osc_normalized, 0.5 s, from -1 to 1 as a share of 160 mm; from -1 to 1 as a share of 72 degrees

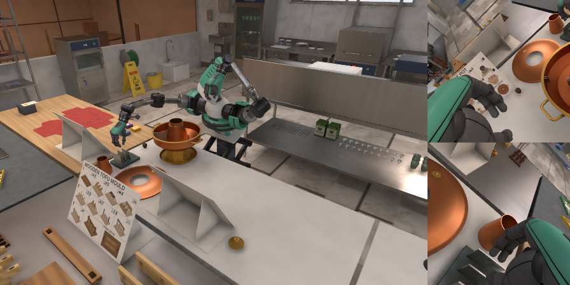R 765 -229 145, 0 0 -100, 100 8 0, 17, tips 15 31 125, 24 63 125, 6 63 125, -10 40 66, -22 39 60. L 426 213 444, 0 -1 -100, -99 16 0, 24, tips 15 -27 125, 24 -66 125, 6 -66 125, -10 -40 66, -22 -39 60. Base. Camera 1607 1141 981, -69 -54 -48, -61 79 0

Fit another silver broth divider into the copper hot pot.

[-0.003, -0.062, -0.212, 0.002, 0.002, -0.044, 0.64, 0.000, 0.000, 0.000, 0.000, 0.000, 0.000, 0.000, 0.000, 0.000, 0.000, 0.000, 0.000, 0.000, 0.000, 0.000, 0.000, 0.000, 0.000, 0.000, 0.000, 0.000, 0.50, 0.000, 0.000, 0.000, 0.000, 0.000, 0.000, 0.000, 0.000, 0.000, 0.000, 0.000, 0.000, 0.000, 0.000, 0.000, 0.000, 0.000, 0.000]
